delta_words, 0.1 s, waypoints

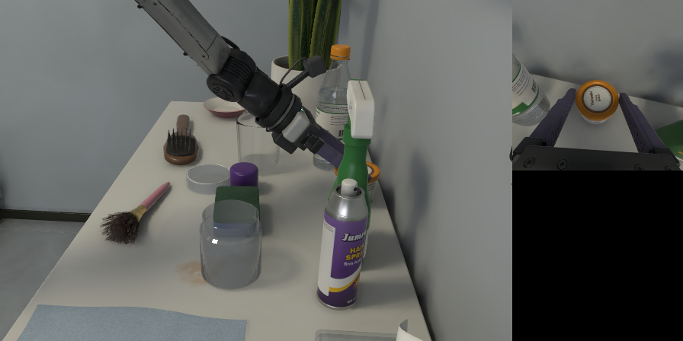R 158 330 680, 79 60 7, 9 0 -100, 70. Camera 388, 1 45 89, 100 -1 0

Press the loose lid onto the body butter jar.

R right 0 tipaway 0 open 10
